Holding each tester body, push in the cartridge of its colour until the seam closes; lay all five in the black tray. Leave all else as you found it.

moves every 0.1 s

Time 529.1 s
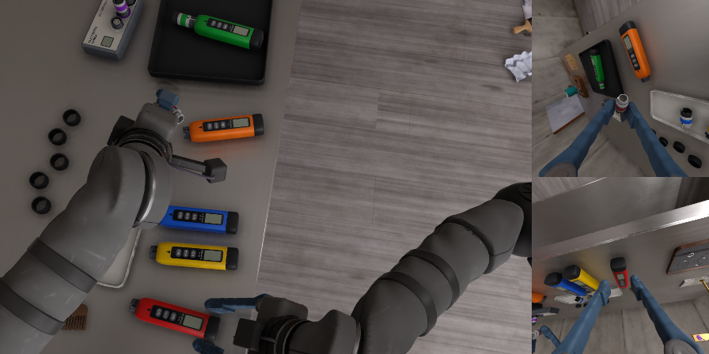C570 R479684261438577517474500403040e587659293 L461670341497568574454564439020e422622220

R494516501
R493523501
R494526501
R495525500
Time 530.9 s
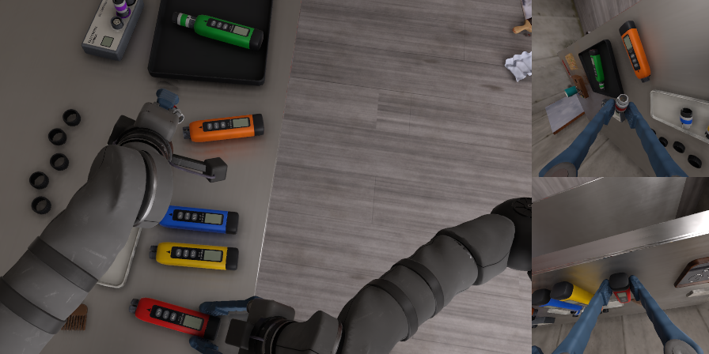C570 R476695261438577517474500403034e588664289 L461670342496568573454564439020e422621220

R504480500499501501500 L517502520497496506500
R508469501 L525503528496495509500
R514465507495502502500 L528502525496495509500
R523468519491505504500 L525501514497496507500
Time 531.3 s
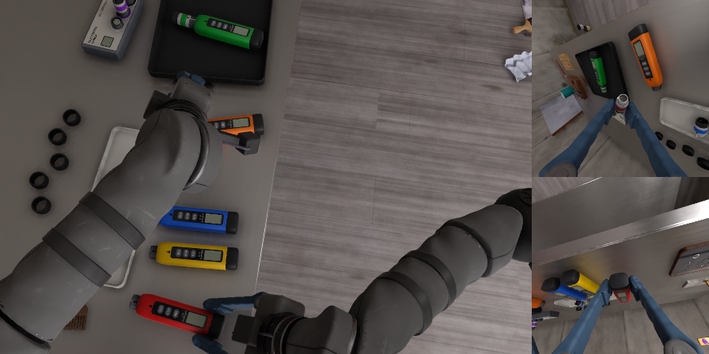C570 R479686262437576516472497404034e588661291 L469671350487570570451557434020e431619233

R531475531486508505500 L517500503
R535481539482509507500
R535483545480510508500
R534484549479511509500
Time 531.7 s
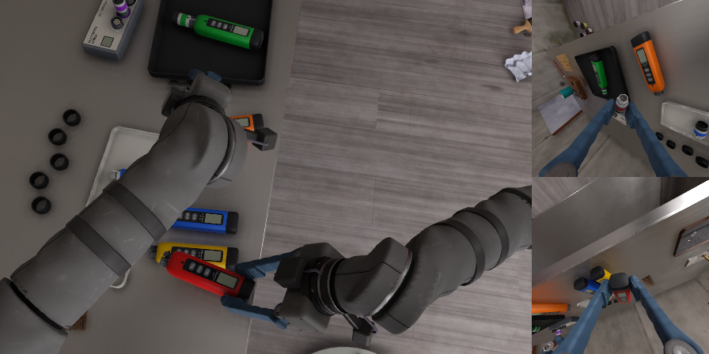C570 R489679273434574508465478409034e606660296 L472671350484571569451555432020e434618237

R531484551480511509500
R528485554480511508500
R524485557480511508500
R520485559479511508500
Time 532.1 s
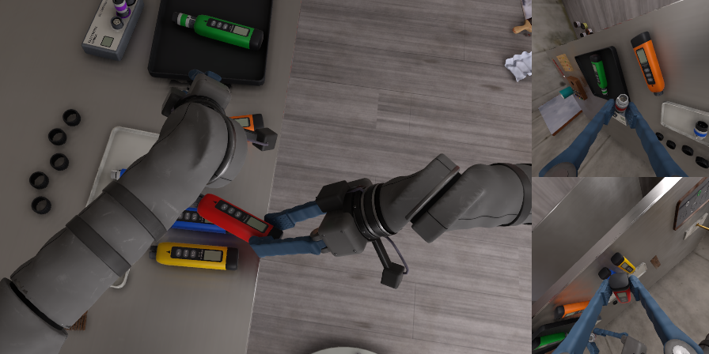C570 R500674293427568499456451424034e625658297 L472671350485571569451555432020e434618237

R516486561479511509500
R513486563480511509500
R510487562481511509500
R508488558483510507500
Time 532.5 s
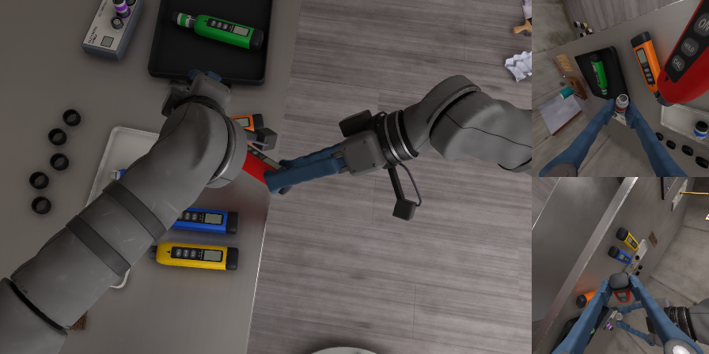C570 R504669314420559493454431444034e633656297 L472671350484571569451555432020e434618237

R506491544487508506500
R503494526
hold
hold
